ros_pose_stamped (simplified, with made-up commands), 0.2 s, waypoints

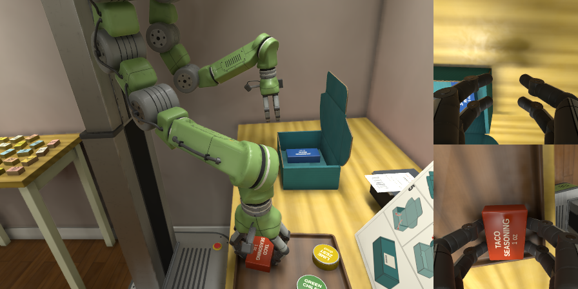R 361 -383 23, 3 16 -99, -97 22 1, 50, tips 19 -33 146, 18 33 147, -18 33 147, -18 -33 147. L 422 169 135, 8 0 -100, 0 100 0, 36, tips 18 26 147, 18 -26 146, -18 -26 146, -18 26 147. Base. Camera 366 -829 521, -15 88 -44, 99 12 -10
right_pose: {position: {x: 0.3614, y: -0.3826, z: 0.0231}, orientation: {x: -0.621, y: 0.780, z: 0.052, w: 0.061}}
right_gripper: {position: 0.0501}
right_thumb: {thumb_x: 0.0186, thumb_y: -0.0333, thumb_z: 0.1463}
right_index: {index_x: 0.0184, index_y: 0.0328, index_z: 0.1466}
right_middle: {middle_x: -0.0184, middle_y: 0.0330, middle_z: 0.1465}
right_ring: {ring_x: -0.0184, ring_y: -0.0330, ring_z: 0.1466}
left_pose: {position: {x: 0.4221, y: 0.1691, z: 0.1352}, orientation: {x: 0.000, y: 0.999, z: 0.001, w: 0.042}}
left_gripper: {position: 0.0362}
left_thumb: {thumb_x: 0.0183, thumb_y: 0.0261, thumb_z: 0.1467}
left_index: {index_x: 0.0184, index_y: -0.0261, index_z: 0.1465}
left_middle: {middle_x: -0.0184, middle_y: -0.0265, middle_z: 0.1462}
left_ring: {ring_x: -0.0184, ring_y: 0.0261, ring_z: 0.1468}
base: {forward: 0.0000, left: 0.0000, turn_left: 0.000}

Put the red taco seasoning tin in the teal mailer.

right_pose: {position: {x: 0.3620, y: -0.3829, z: 0.0443}, orientation: {x: -0.623, y: 0.778, z: 0.051, w: 0.062}}
right_gripper: {position: 0.0339}
right_thumb: {thumb_x: 0.0186, thumb_y: -0.0222, thumb_z: 0.1444}
right_index: {index_x: 0.0184, index_y: 0.0178, index_z: 0.1436}
right_middle: {middle_x: -0.0184, middle_y: 0.0169, middle_z: 0.1437}
right_ring: {ring_x: -0.0184, ring_y: -0.0168, ring_z: 0.1429}
left_pose: {position: {x: 0.4222, y: 0.1694, z: 0.1351}, orientation: {x: 0.000, y: 0.999, z: 0.000, w: 0.042}}
left_gripper: {position: 0.0361}
left_thumb: {thumb_x: 0.0183, thumb_y: 0.0261, thumb_z: 0.1466}
left_index: {index_x: 0.0184, index_y: -0.0260, index_z: 0.1465}
left_middle: {middle_x: -0.0184, middle_y: -0.0266, middle_z: 0.1462}
left_ring: {ring_x: -0.0184, ring_y: 0.0262, ring_z: 0.1468}
base: {forward: -0.0002, left: 0.0000, turn_left: 0.000}
